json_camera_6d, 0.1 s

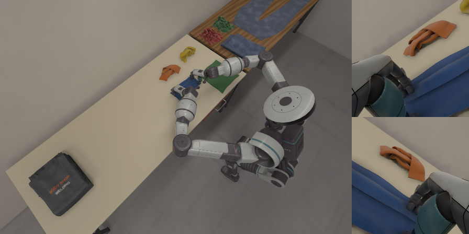R 179 -342 1658, -10 36 93, -72 -67 18, 45, tips 21 24 153, 30 89 154, 6 89 154. L 22 -195 1585, -11 35 93, 72 67 -17, 43, tips 22 -25 153, 30 -88 155, 6 -88 154. Base. Camera 2178, 2 -43 -90
{"right": {"position": [0.179, -0.342, 1.658], "rotation": [-0.681, 0.655, -0.327, -0.725, -0.666, 0.176], "gripper": 0.045, "thumb": [0.021, 0.024, 0.153], "index": [0.030, 0.089, 0.154], "middle": [0.006, 0.089, 0.154]}, "left": {"position": [0.022, -0.195, 1.585], "rotation": [0.681, -0.655, 0.328, 0.724, 0.668, -0.170], "gripper": 0.043, "thumb": [0.022, -0.025, 0.153], "index": [0.030, -0.088, 0.155], "middle": [0.006, -0.088, 0.154]}, "base": [0.000, 0.000, 0.000]}

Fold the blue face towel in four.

{"right": {"position": [0.176, -0.343, 1.659], "rotation": [-0.681, 0.654, -0.330, -0.725, -0.665, 0.179], "gripper": 0.054, "thumb": [0.021, 0.017, 0.153], "index": [0.030, 0.091, 0.154], "middle": [0.006, 0.093, 0.154]}, "left": {"position": [0.020, -0.196, 1.587], "rotation": [0.681, -0.656, 0.326, 0.726, 0.664, -0.181], "gripper": 0.056, "thumb": [0.021, -0.017, 0.153], "index": [0.030, -0.094, 0.155], "middle": [0.006, -0.094, 0.154]}, "base": [0.000, 0.000, 0.000]}
